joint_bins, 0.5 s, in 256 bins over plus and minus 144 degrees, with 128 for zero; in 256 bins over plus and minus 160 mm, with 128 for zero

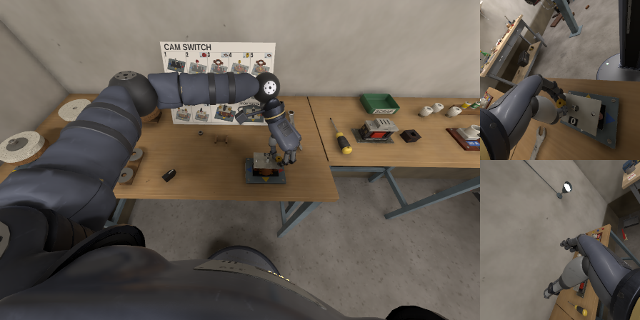R joints -33 58 93 141 70 -67 115, 357 -444 1327, 90 43 -4, 43 -90 0, 96, tips 15 -12 123, 21 106 124, 4 106 125, -13 107 122, -28 104 102. L joints 84 21 -92 87 118 -68 -67, 451 -28 941, 0 0 -100, 58 81 0, 13, tips 17 -35 123, 23 -62 124, 6 -63 125, -11 -42 56, -22 -42 51. Torso joints 697. Head 14 56. Camera 119 17 1396, 54 13 -83, 24 -97 0

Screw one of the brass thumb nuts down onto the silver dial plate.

128 128 128 128 128 128 128 255 128 128 128 128 128 128 128 128 128 128 128 128 128 128 128 129 112 127 110 128 98 85 0 127 128 128 128 128 128 128 128 128 128 128 128 128 128 128 127 128 128
